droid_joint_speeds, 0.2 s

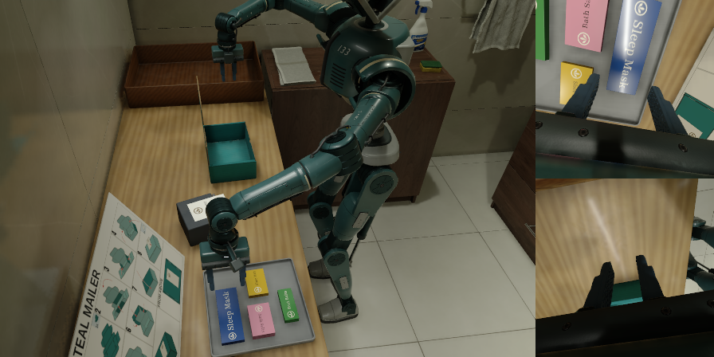R joints 99 58 -100 105 -86 87 -47, 448 -277 183, 0 0 -100, -100 -7 0, 30. L joints 92 57 -117 48 -79 71 -96, 510 587 91, 0 13 -99, 100 6 0, 63. Torso joints 487. Base. Camera 505 1235 986, -10 -75 -66, -99 13 1

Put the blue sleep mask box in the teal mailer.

[0.00, 0.00, 0.00, 0.00, 0.00, 0.00, 0.00, 0.73, -0.11, -0.05, 0.02, -0.13, 0.05, -0.06, -0.08, 0.43, 0.000, 0.000, 0.000, 0.00]
